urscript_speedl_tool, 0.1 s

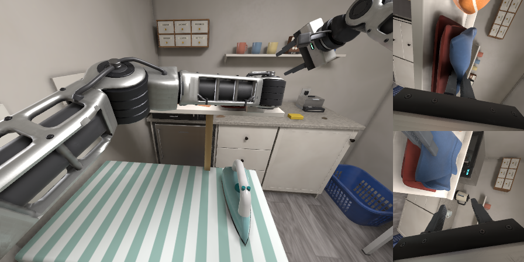R 298 34 544, -24 49 84, -45 -82 35, 59. L 187 129 521, 15 23 96, 1 -97 24, 9. Base. Head 14 29. Camera 1384, 0 48 88, 100 0 0

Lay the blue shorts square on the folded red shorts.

speedl(in_tool([0.054, 0.072, -0.026, 0.26, 0.12, -0.29]), a=5) # right
rq_move(128) # right
speedl(in_tool([0.000, 0.000, 0.000, 0.00, 0.00, 0.00]), a=5) # left
rq_move(243) # left
set_base([0.000, 0.000, 0.00])
set_head([0.00, 0.00])
